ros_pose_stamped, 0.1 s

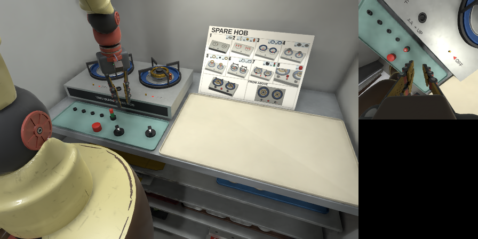R 455 54 929, 0 0 -100, 66 -75 0, 26. Base. Camera -120 -295 1381, 73 17 -66, 22 -98 -1
pose: {position: {x: 0.4554, y: 0.0537, z: 0.9290}, orientation: {x: -0.937, y: -0.351, z: 0.000, w: 0.000}}
gripper: {position: 0.0258}
base: {forward: 0.0000, left: 0.0000, turn_left: 0.000}

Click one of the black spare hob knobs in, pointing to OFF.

pose: {position: {x: 0.4178, y: 0.0563, z: 0.8982}, orientation: {x: -0.933, y: -0.360, z: 0.002, w: 0.001}}
